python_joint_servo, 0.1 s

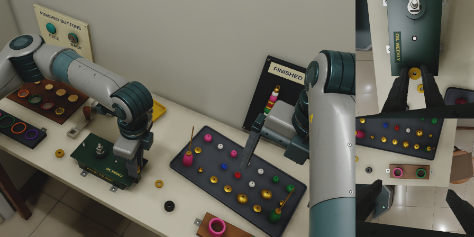R joints 143 58 -115 86 -64 113 -153, 523 -475 292, 0 0 -100, 0 -100 0, 128. L joints 96 -2 -81 93 96 -98 -159, 496 -144 61, 0 0 -100, 97 25 0, 24. Torso joints 562. Camera 136 -456 822, 57 31 -76, 55 -83 7
right.servo_j([2.494, 1.008, -2.006, 1.502, -1.124, 1.966, -2.664])
right.gripper.move(0.128)
left.servo_j([1.678, -0.034, -1.411, 1.623, 1.683, -1.716, -2.783])
left.gripper.move(0.024)
torso.move(0.562)

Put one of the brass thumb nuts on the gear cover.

right.servo_j([2.497, 1.003, -2.005, 1.494, -1.122, 1.972, -2.667])
left.servo_j([1.705, -0.033, -1.433, 1.619, 1.708, -1.695, -2.386])
left.gripper.move(0.039)
torso.move(0.558)
